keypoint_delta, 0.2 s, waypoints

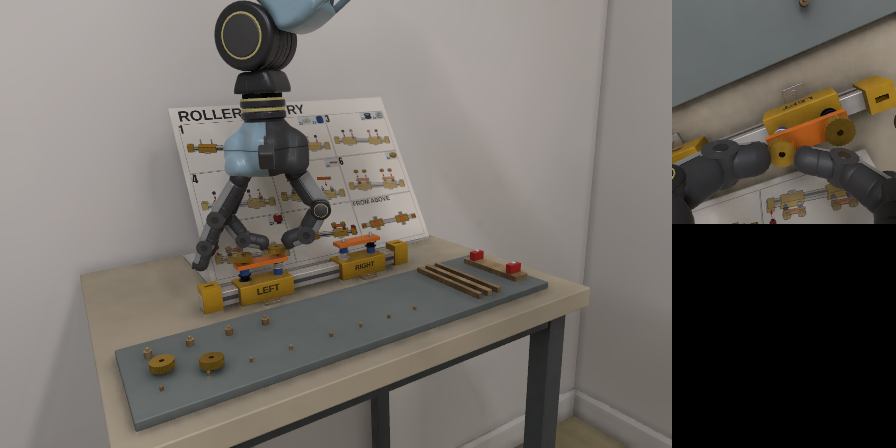R -96 202 657, 0 100 0, -100 0 -8, 17, tips 0 -22 158, 30 100 175, 0 18 160, -30 99 175. Camera 272, -1 26 97, 100 5 0

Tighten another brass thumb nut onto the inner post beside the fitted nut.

R500500499500500516500500485t500499500i500500500m500501500r500500500
